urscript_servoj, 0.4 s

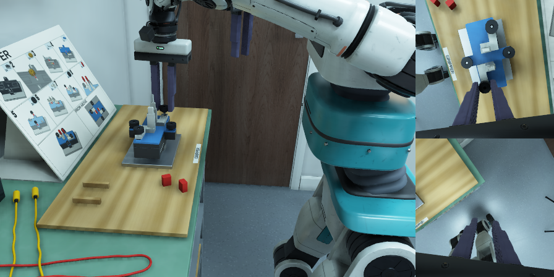R joints 117 76 -91 132 -68 104 100, 301 -302 209, 0 0 -100, -66 -75 0, 31. L joints 109 -9 -115 64 -60 75 153, 480 -83 115, 1 0 -100, 100 -4 1, 24. Torso joints 372. Base. Camera 278 780 469, 9 -89 -45, -99 -11 3
servoj([2.0430, 1.3314, -1.5932, 2.3013, -1.1901, 1.8152, 1.7376]) # right
rq_move(192) # right
servoj([1.9094, -0.1589, -1.9994, 1.1165, -1.0501, 1.3174, 2.6620]) # left
rq_move(207) # left
set_torso([0.372])
set_base([0.000, 0.000, 0.0000])

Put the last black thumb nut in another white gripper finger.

servoj([1.8985, -0.1596, -2.0069, 1.1206, -1.0576, 1.3049, 2.6662]) # left
rq_move(254) # left
set_base([0.000, 0.000, 0.0001])
